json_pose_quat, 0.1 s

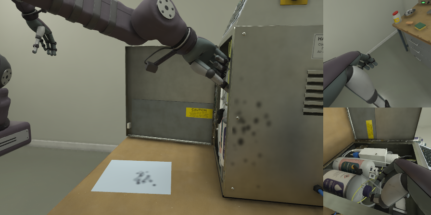R 84 -855 259, -7 -76 -65, 100 -10 0, 4, tips 15 27 139, 15 57 141, 6 35 80, -9 32 70, -22 32 63. L 482 -79 370, 0 0 -100, -100 0 0, 114, tips 15 24 137, 21 -109 141, 4 -109 141, -13 -110 136, -28 -111 118. Camera -512 -779 309, 97 15 -17, 16 -99 2
{"right": {"position": [0.084, -0.855, 0.259], "rotation": [0.284, 0.673, 0.608, -0.311], "gripper": 0.004, "thumb": [0.015, 0.027, 0.139], "index": [0.015, 0.057, 0.141], "middle": [0.006, 0.035, 0.080], "ring": [-0.009, 0.032, 0.070], "little": [-0.022, 0.032, 0.063]}, "left": {"position": [0.482, -0.079, 0.370], "rotation": [0.001, -0.707, 0.707, 0.001], "gripper": 0.114, "thumb": [0.015, 0.024, 0.137], "index": [0.021, -0.109, 0.141], "middle": [0.004, -0.109, 0.141], "ring": [-0.013, -0.110, 0.136], "little": [-0.028, -0.111, 0.118]}}

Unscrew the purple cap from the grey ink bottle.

{"right": {"position": [0.079, -0.881, 0.257], "rotation": [0.283, 0.672, 0.609, -0.312], "gripper": 0.000, "thumb": [0.015, 0.029, 0.139], "index": [0.015, 0.054, 0.140], "middle": [0.006, 0.036, 0.080], "ring": [-0.008, 0.032, 0.070], "little": [-0.022, 0.031, 0.063]}}
